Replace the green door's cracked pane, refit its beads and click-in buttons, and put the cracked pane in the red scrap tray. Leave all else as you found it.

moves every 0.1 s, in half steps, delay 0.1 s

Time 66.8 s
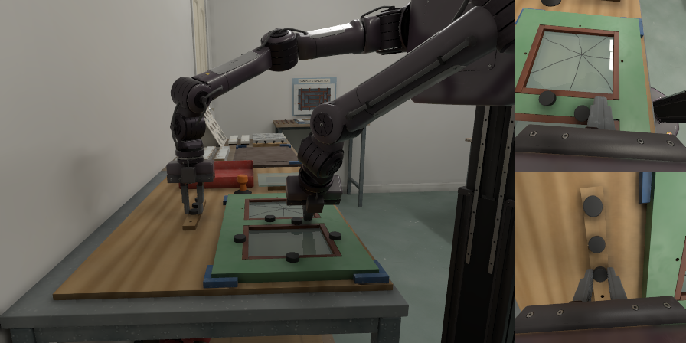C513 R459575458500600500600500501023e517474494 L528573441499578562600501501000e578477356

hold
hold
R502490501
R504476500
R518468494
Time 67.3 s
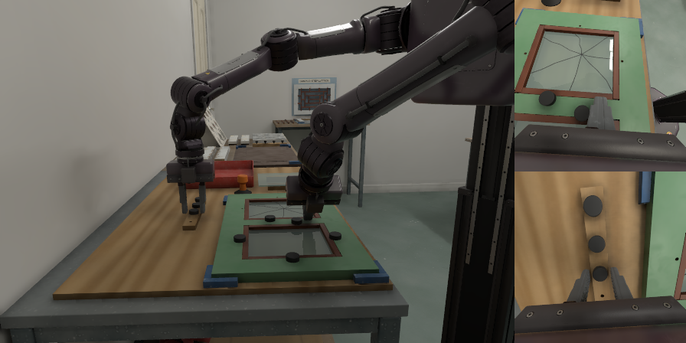C513 R459574458500600500600500502034e517474494 L528573441499578562600501501000e578477356

R535470489
R558480481
R576490473e502482536
R592498467e503488529
R597500465e504500526
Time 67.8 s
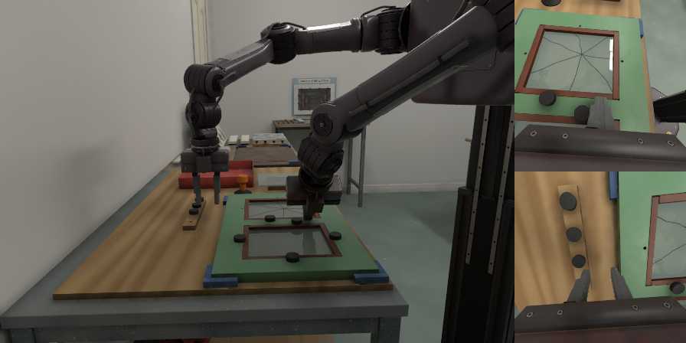C513 R471567454500600500600500502034e517468504 L528573441499578562600501501000e578477356

R600502464e504506517
R600502464
R592502467
R581504471
R559502479
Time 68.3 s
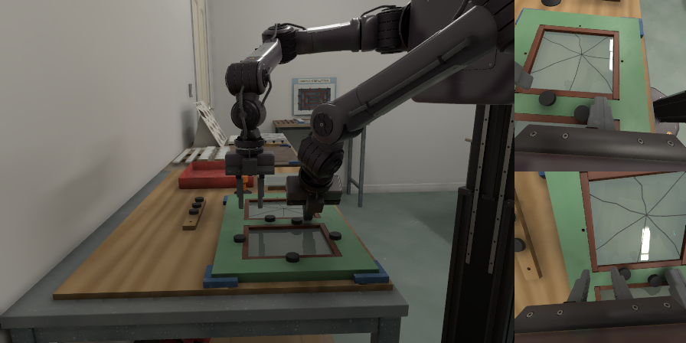C513 R495567445499600500600501501034e518469509 L528573441499578562600501501000e578477356

R536500487
R515500495
hold
hold
hold
hold
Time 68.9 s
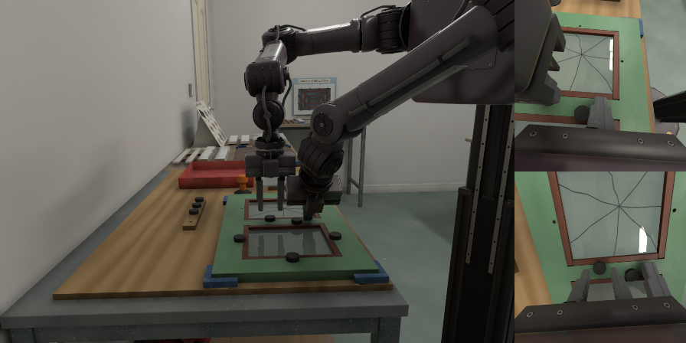C513 R507568441500600500600500501034e518470508 L528573441499578562600501501000e578477356

hold
R497502501
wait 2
R500500500
hold
R499504502
R499514502
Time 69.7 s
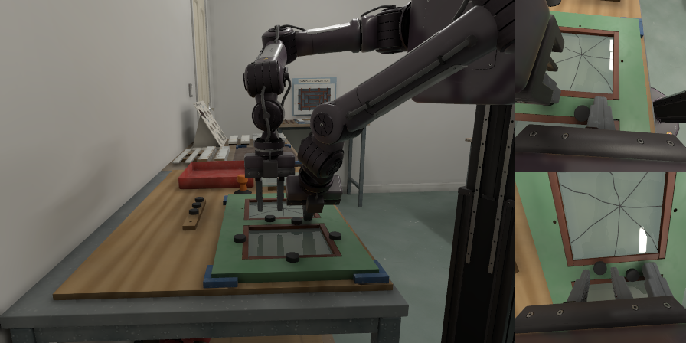C513 R507568441500600500600500501034e518470508 L528573441499578562600501501000e578477356

R499520502
R500522500
R499518502
R499514502
R500510500
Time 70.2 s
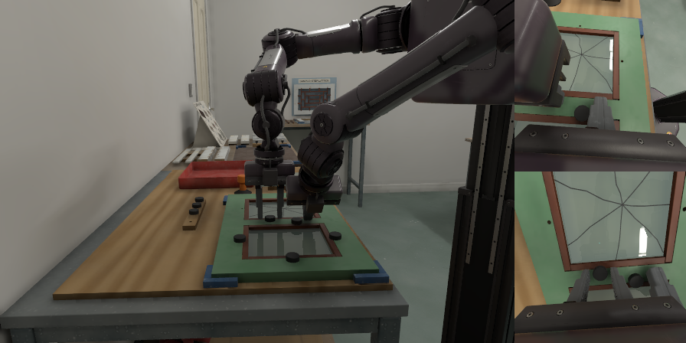C513 R507573441500600500600500501034e518472507 L528573441499578562600501501000e578477356

hold
hold
R500500500500500500466
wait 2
R499500502
hold
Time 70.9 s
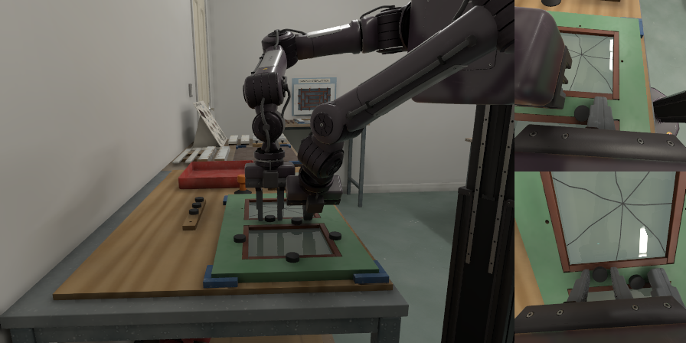C513 R507574441500600500600500501029e518473507 L528573441499578562600501501000e578477356

hold
R499498502
R499492502
R499484502
R499474502
R497472501
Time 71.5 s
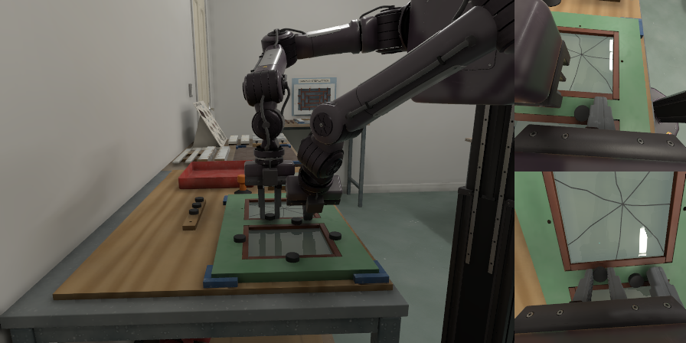C513 R507571441500600500600500501023e518473507 L528573441499578562600501501000e578477356

R484474502e498482499
R467476501e497480492
R445484503
R426494506
R411502506
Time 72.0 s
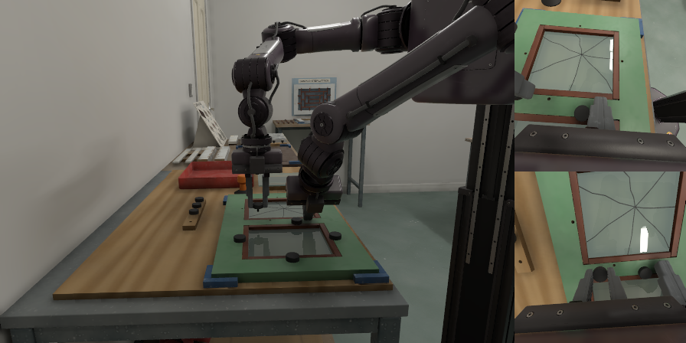C513 R500566441500600500600500501023e517468507 L528573441499578562600501501000e578477356

R400506506
R396508506
R398508505
R406508506
R417508507
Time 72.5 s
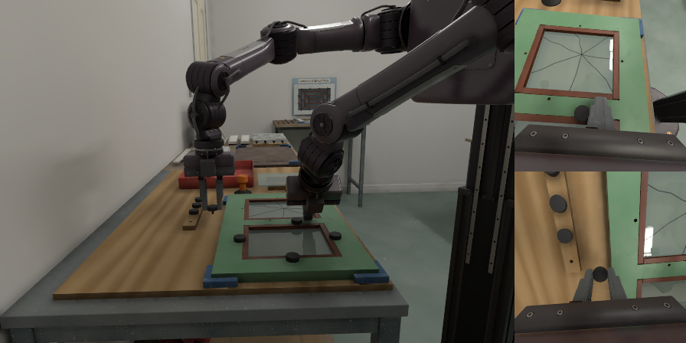C513 R471567443501600500600499502023e516470495 L528573441499578562600501501000e578477356

R439506505
R464502502
R484500502
hold
hold
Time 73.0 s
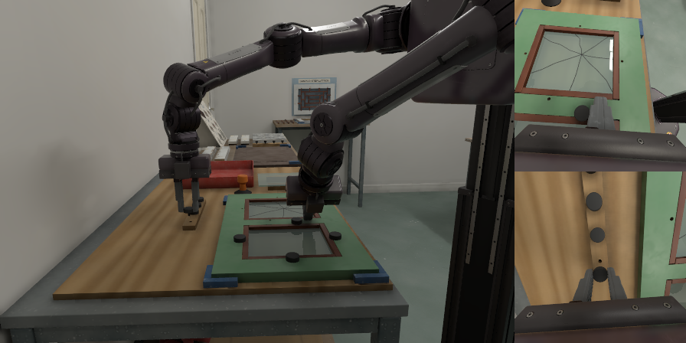C513 R459568443500600500600500502023e518473481 L528573441499578562600501501000e578477356

hold
R501500503
hold
R503500503
hold
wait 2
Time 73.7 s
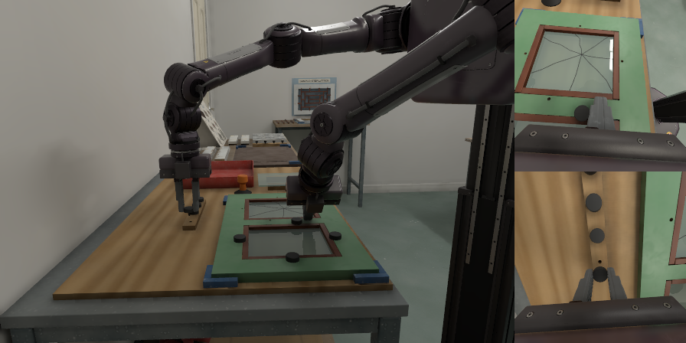C513 R459568444500600500600500501023e518473481 L528573441499578562600501501000e578477356

R502506505 L505516498
R502514512 L505502498
R503516514 L505486498
R506512511 L505466498
R508510506 L505452498
R508510501 L509454495
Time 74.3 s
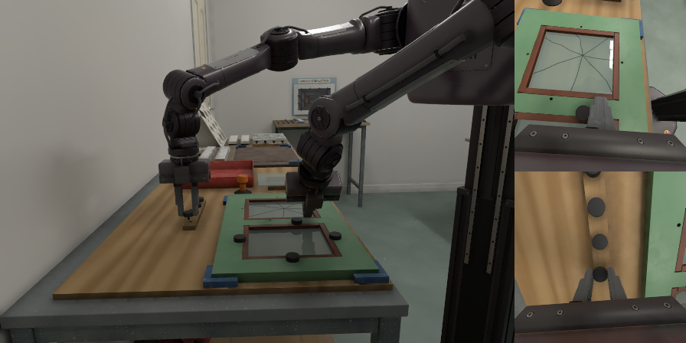C513 R458572446500600500600500501023e518474483 L528569441499580561600500501000e578474354

R506512500 L514460482496500500500
R506514500 L519466465492500499540
R506516500 L529474441487500499540
R506516500501500498511 L538478420483500499540e530452458
L543482407479500498540e535448458
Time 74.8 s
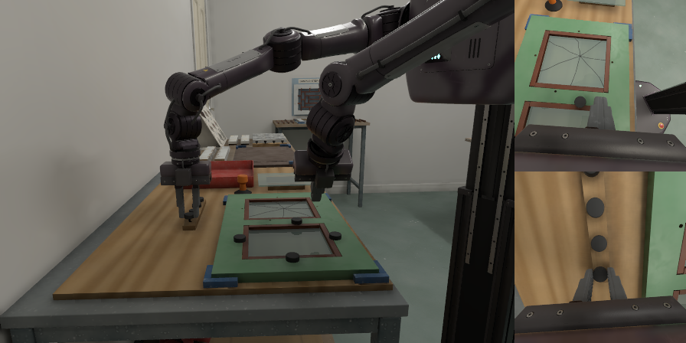C513 R458573446500600500600500501023e518475482 L533559434499583556600500502000e582466348

R506514500 L547482403478500500540e543450459
R508506501500498500500 L547482403478502500540e543452464
R510482506499494502500 L552482402477502499540e547456465
R522468514498484504500e490468550 L553478403477500499540e550458469
R540472523498474504486e491466568 L555480406478500500539e550466473
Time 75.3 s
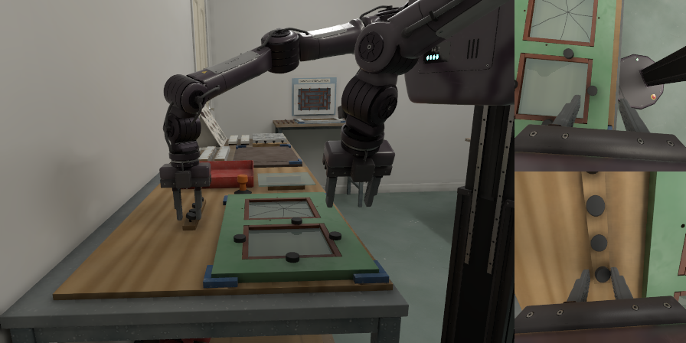C513 R459573446500600500600500503034e518475484 L545554407499593538600500501071e595452336

R555478534498460506500 L548480412478500500500e546466478
R567490541498446506500 L542486420481500499500e543472481
R575498544498438506500 L530490443487500499500
R579500544497436507500 L518494466492500499500e516500492
R583500545495434507500 L509498484e504506495
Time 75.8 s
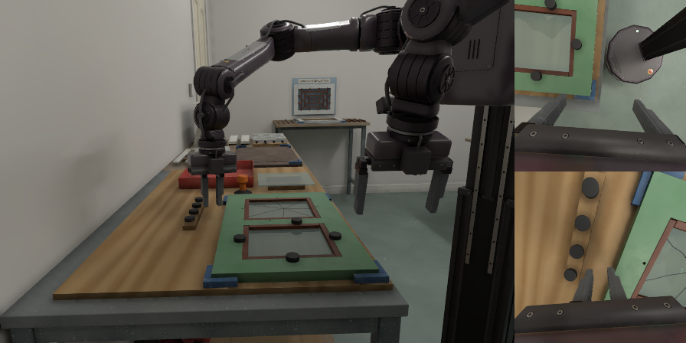C513 R473569455495600498590505544020e518466510 L557549385499598521600501502110e608443329

R583500545493434506500 Le498504499
R583500545494434504500
R583500545494434504500
R583500545492434503500
R581502545493436501500
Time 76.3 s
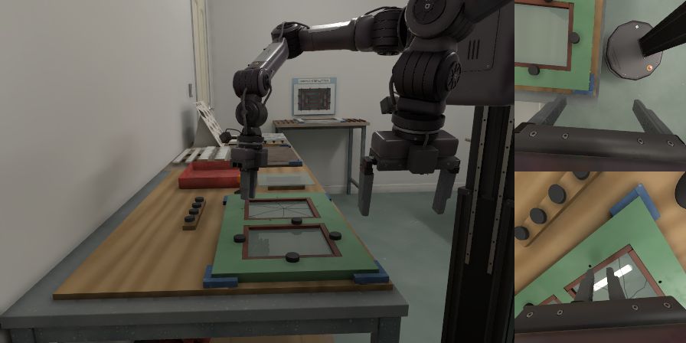C513 R493569467493599489552513584020e528463535 L558549383500598520600500502110e609444329

R571504538493444501500 L503500499
R558506528494454500500
R541514521496470498500
R523518512498482499500
R511518505e500512500 Le498502499
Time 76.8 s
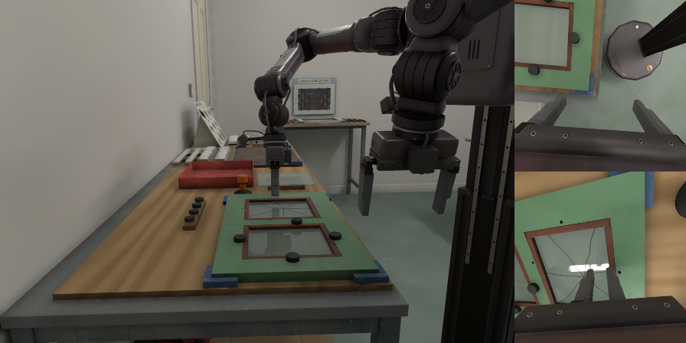C513 R512571478500598481502519598020e540465549 L558549383500598520600500502110e609444329

R506516500500498500500e499516497
R504510500e495508496 L503498499
hold
R504508495
R504508491
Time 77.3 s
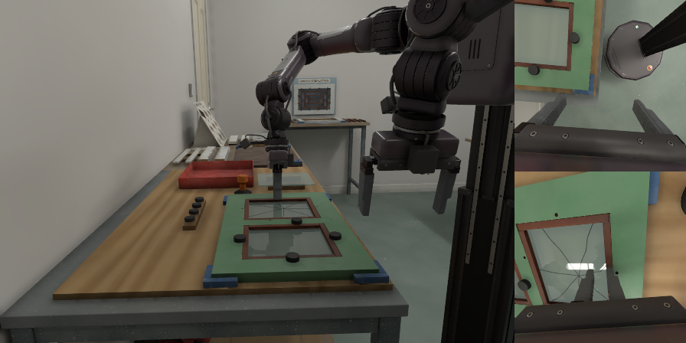C513 R513573478500598480498520598020e541467550 L558549383500598520600500502110e609444329

R504508484
R504508480
R504508480
R502508479
R502508479
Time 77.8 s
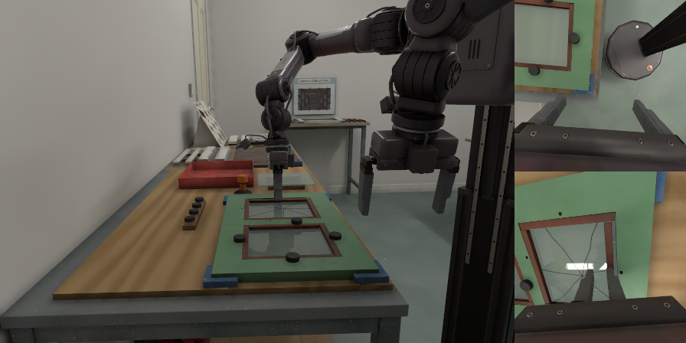C513 R514573476500598481499519598021e539467548 L558549383500598520600500502110e609444329

R503508482
R503502488
R503496493
R502490501502500501500
R502486510511500500500
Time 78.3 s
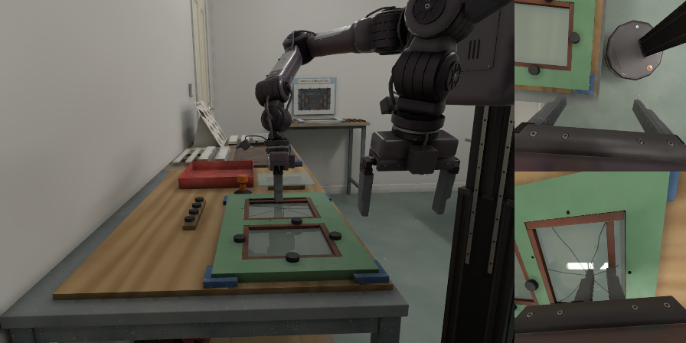C513 R514573473501598481498519598020e537467546 L557549383500598520600500502110e609444329

R504492517519500501500
R502498520523500501500
R500500520522500500500
R499500513515500500500
R501500507
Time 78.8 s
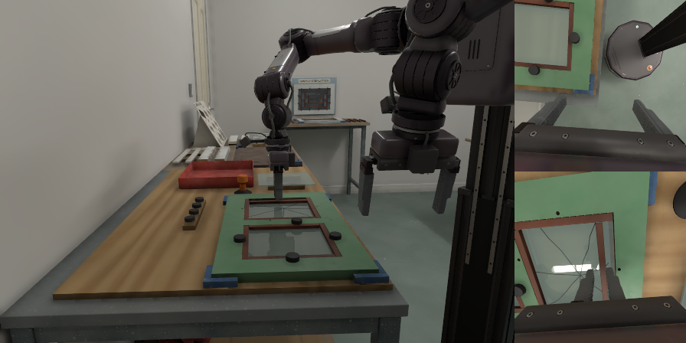C513 R514572477500600497498503600020e533466541 L558549383500598520600500502110e609444329

R504498502502500501500
hold
hold
hold
hold
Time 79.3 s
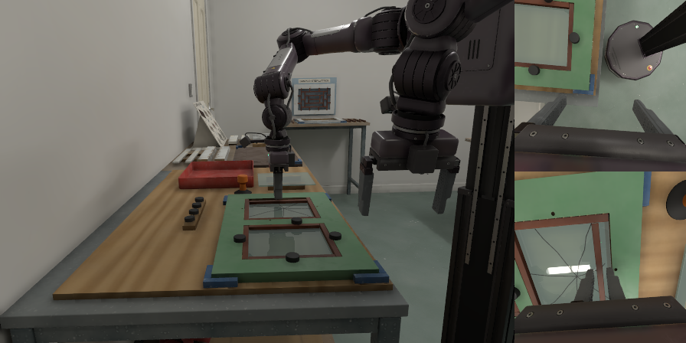C513 R514572478500600500498500600020e532466540 L558549383500598520600500502110e609444329

hold
R503498497 L504500500
hold
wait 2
R503508499 L503498499
R504516502
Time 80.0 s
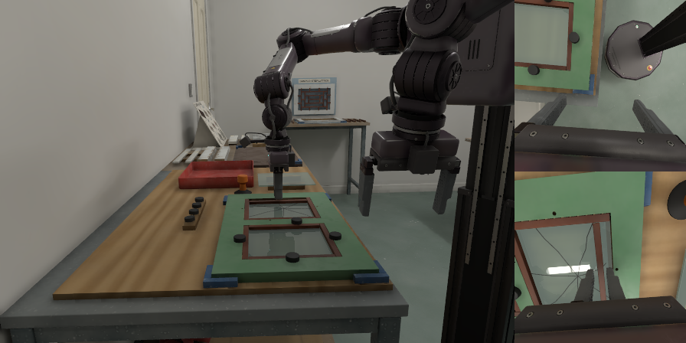C513 R514572478500600500498500600020e532466540 L558549383500598520600500502110e610444328

R504516502
R503514499
hold
hold
hold
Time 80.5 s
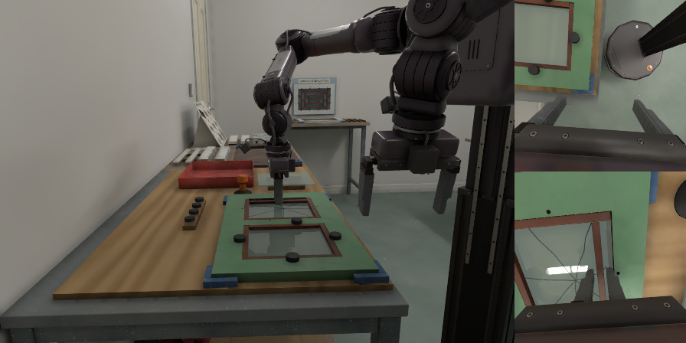C513 R514576478500600500498500600020e531468539 L558549383500598520600500502110e610444328

R502498501500500500480
hold
hold
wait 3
R503494499
R502482501
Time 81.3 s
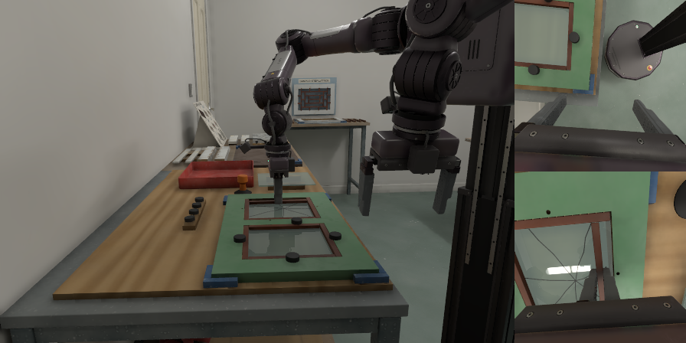C513 R514576478500600500498500600010e531468539 L558549383500598520600500502110e610444328

R502474510
R503474525
R502480542
R502490557
R500500556
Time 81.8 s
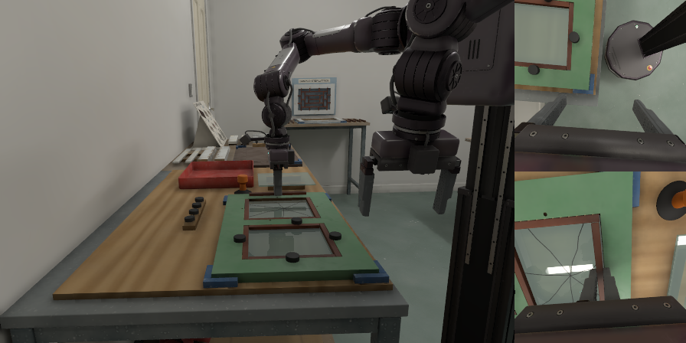C513 R514570483500600500498500600010e536466544 L558549383500598520600500502110e610444328

R501508544
R502514527
R502516512
R503512503
hold
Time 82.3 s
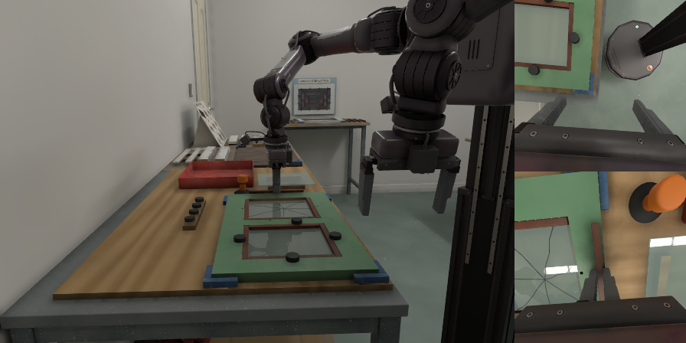C513 R513573493501600500498500600010e542467551 L558549383500598520600500502110e610444328

hold
hold
R503500499500500500510
hold
hold
hold
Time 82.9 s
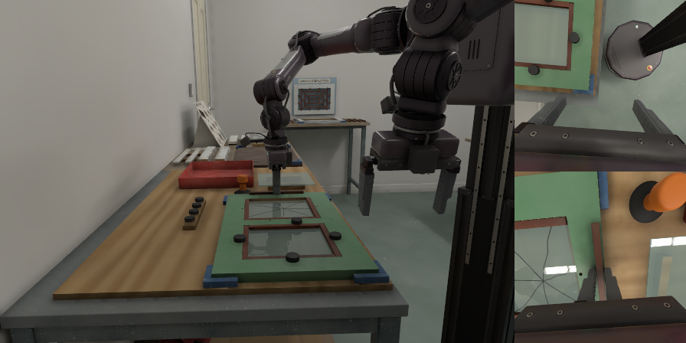C513 R513574493501600500498500600020e542467550 L558549383500598520600500502110e610444328

hold
hold
R503492497
R502484494
R503480482502500501500e481490483
R504478465506500502500
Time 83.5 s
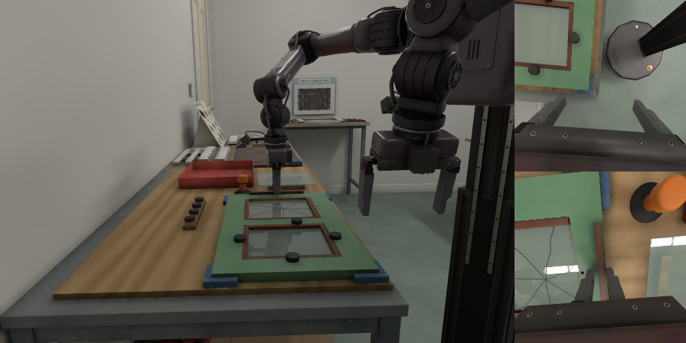C513 R513572492501600500499500600020e542467551 L558549383500598520600500502110e610444328

R502480444508500501500
R504488424509500499500
R505496411511500500500
R504498406513500501500
R504498406513500501500
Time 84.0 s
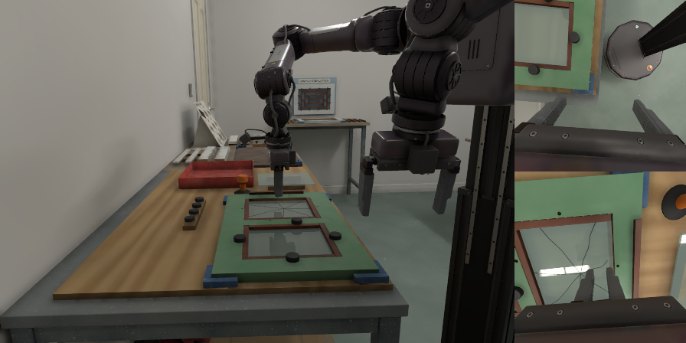C513 R514569474500600509498491600020e528465534 L558549383500598520600500502110e610444328

R504500406511500500500e453504374
R503502415511500500500e466502379
R503504430509500499500e479496396
R505508448506500500500e490496420
R502514468e495502446
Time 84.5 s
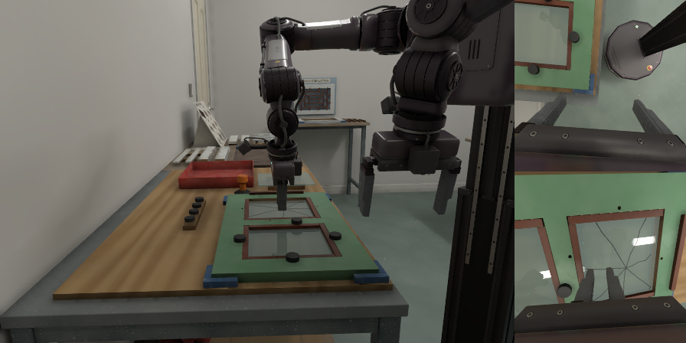C513 R514570451500598519498481598020e517465504 L558549382500598520600500502110e610444328

R501518487
R501518498500500500500
R501512503
hold
R501508507
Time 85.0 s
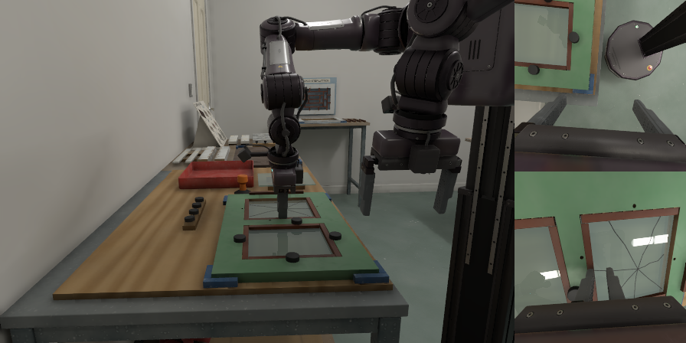C513 R514573448500598520499480598020e516466496 L558549383500598520600500502110e610444328

R502508512
R502508516
R502508520
R503508525
R502508527
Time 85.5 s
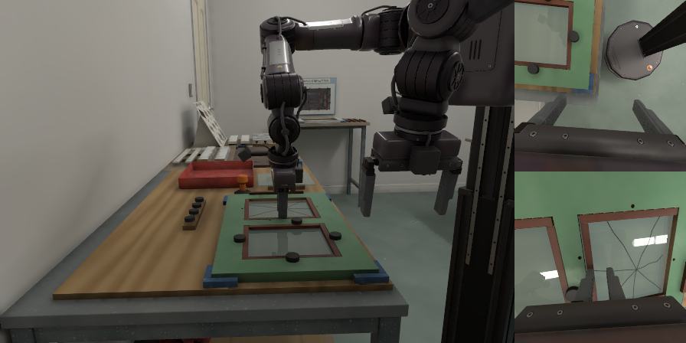C513 R514573448500598519498481598020e516466498 L558549382500598520600500502110e610444328

R502508527
R503508525
R502504520
R502498516
R501492507500500500500
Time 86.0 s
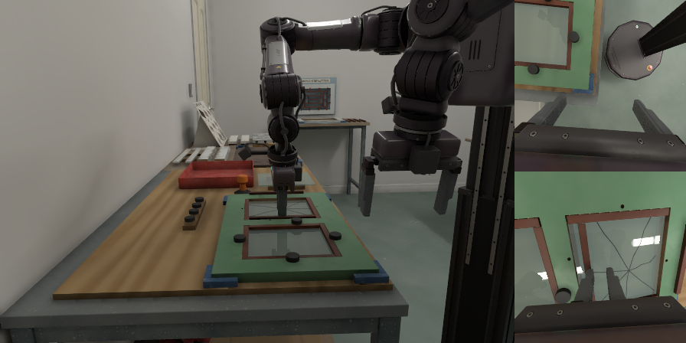C513 R514573453500598519498481598020e516466502 L558549382500598520600500502110e610444328

R502488496494500500500
R502488486485500500500
R504496480478500500500
R502500479477500499500
R502500486482500501500
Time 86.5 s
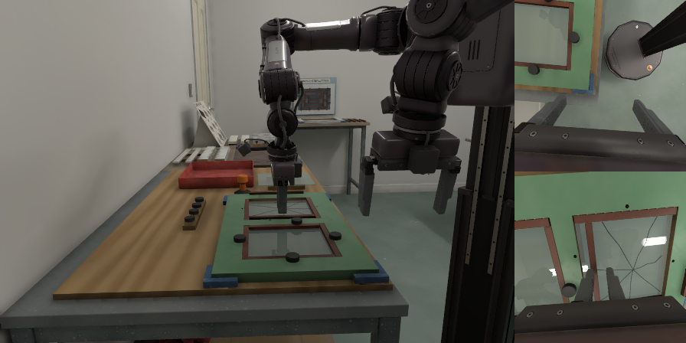C513 R514572450500600507498493600020e517465508 L558549383500598520600500502110e610444328

R502500490488500502500
hold
hold
hold
hold
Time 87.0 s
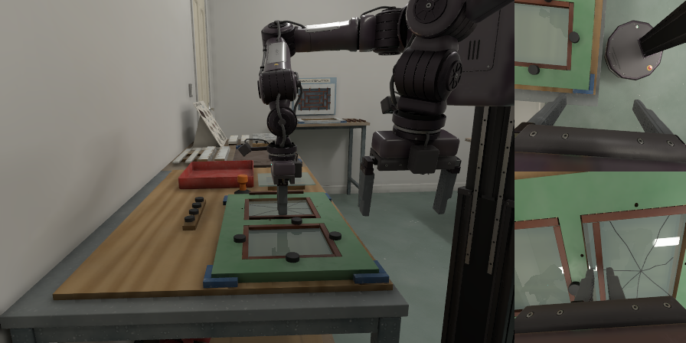C513 R514572448500600500498500600020e518466512 L558549383500598520600500502110e610444328

hold
R501498503
R501498503
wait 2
R502508501
R502516501
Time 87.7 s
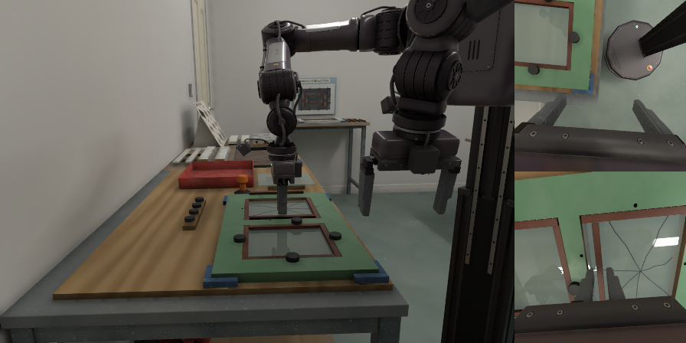C513 R514572448500600500499500600020e518466513 L558549383500598520600500502110e610444328

R502516501
R503514499
hold
hold
R502498501500500500480
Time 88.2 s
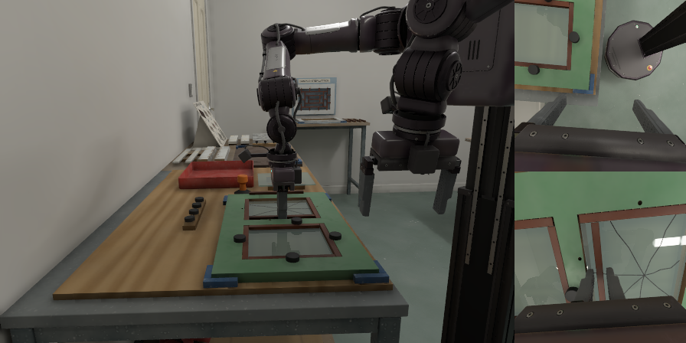C513 R514576448500600500499500600020e518468511 L558549383500598520600500502110e610444328

hold
hold
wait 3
R502496501
R502488501
R502478505
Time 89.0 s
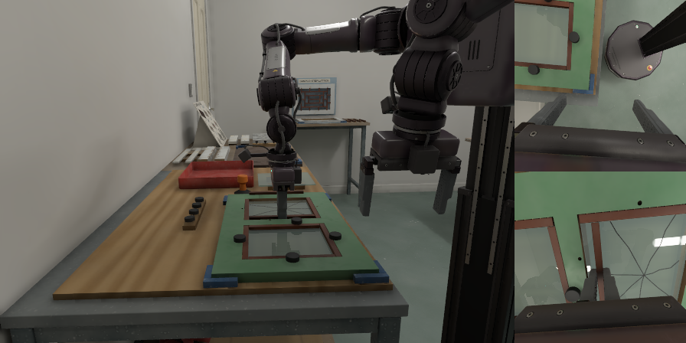C513 R514575448500600500499500600010e518468511 L558549383500598520600500502110e610444328

R501474518
R502474536
R501482559
R499490580
R500496593
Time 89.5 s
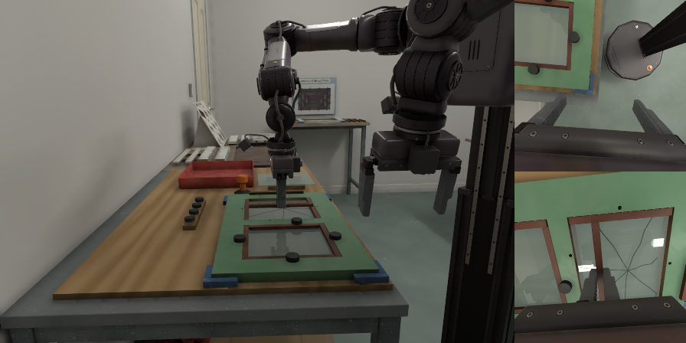C513 R514570453500600500498500600010e521465520 L558549382500598520600500502110e610444328

R500500600
R502504594
R503506581
R501508561
R501512539
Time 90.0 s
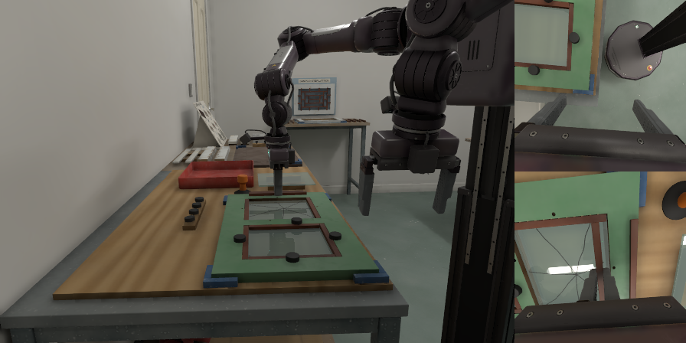C513 R514570479500600500499500600010e534465542 L558549383500598520600500502110e610444328

R501514518
R502514505
hold
hold
R503500499
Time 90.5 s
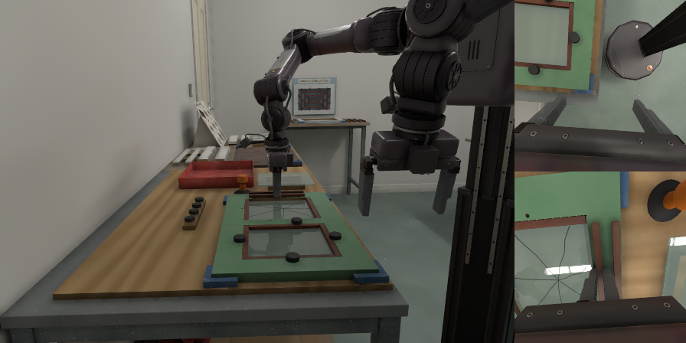C513 R513574486500600500498500600010e536466545 L558549383500598520600500502110e610444328

hold
R503500499500500500510
hold
hold
hold
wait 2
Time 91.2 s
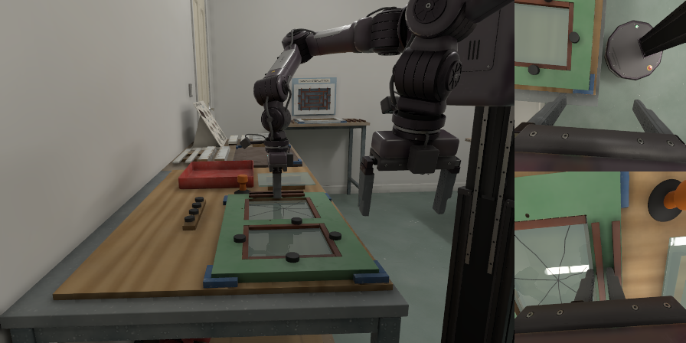C513 R513574486500600500499500600020e536466545 L558549383500598520600500502110e610444328

R503496499
R505488498500504500500
R507478494498510499500
R512474488497522501500
R517478479495538502500e500492500
R525486471493554501500
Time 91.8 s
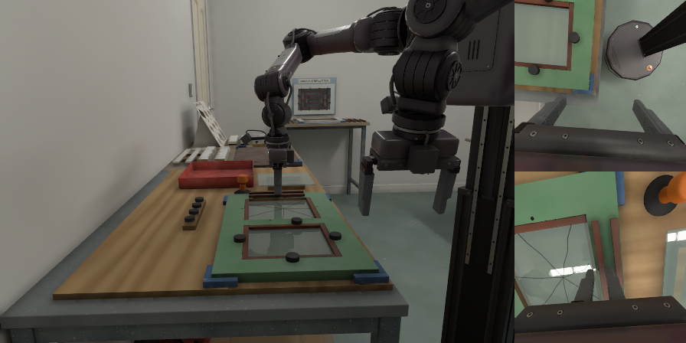C513 R514571485501600499504501600020e537466546 L558549383500598520600500502110e610444328

R530494465493564501500
R531500463492570503500
R529500462493572506500
R531500463493572506500
R531498463492572508500
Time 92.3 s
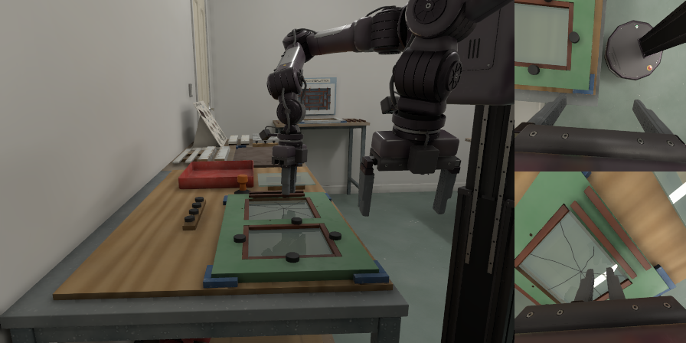C513 R521569476495600494562508578020e537466546 L558549383500598520600500502110e610444328

R530498465494572508500e469502461
R529500467497572507500
R524502469497566507500
R524506473497556507500
R518510482500540506500
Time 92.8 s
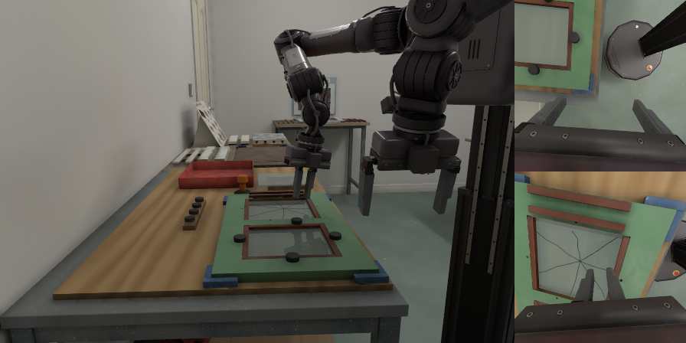C513 R529569466484599496596517523020e528468535 L558549383500598520600500502110e610444328

R513516490501526503500
R506520496
R502518501
R502510501
R501508503
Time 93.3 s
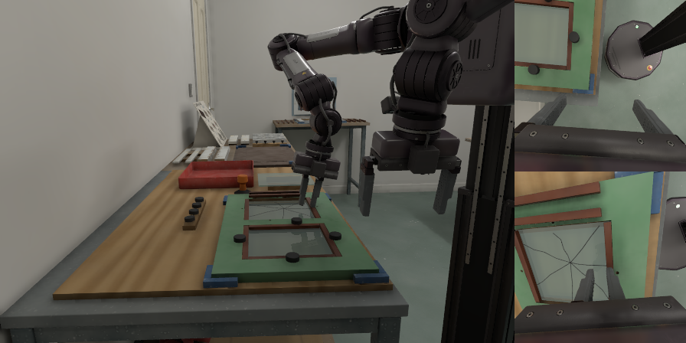C513 R531573463480598500598520502020e524472527 L558549383500598520600500502110e610444328

R497508503500500500500
R491508501
R487508501
R482508501
R480508502
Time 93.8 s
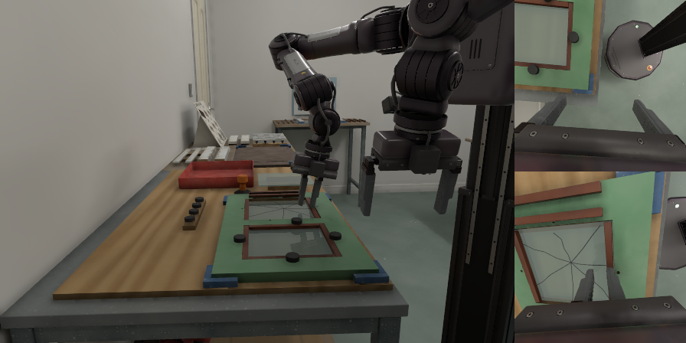C513 R530573463481598500598519502020e524472527 L558549383500598520600500502110e610444328

R480508502
R480508502
R481506503
R486500503
R492494503
